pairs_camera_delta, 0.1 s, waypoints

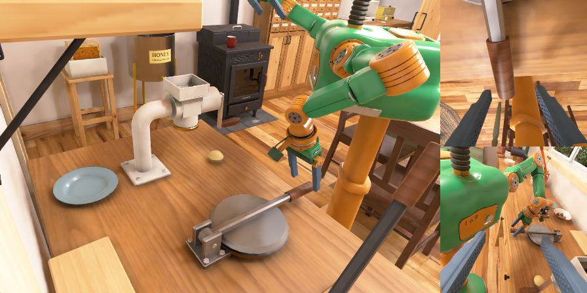R 158 -413 930, 30 82 -49, -88 4 -47, 80. L 227 88 805, 23 73 65, -59 -43 69, 64. Camera 545, 7 -85 -52

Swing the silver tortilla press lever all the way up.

R: position x=+0 y=+0 z=+0 rotation rx=+0.0 ry=+0.0 rz=+0.0 | L: position x=+0 y=+0 z=+0 rotation rx=-0.1 ry=+0.0 rz=+0.1
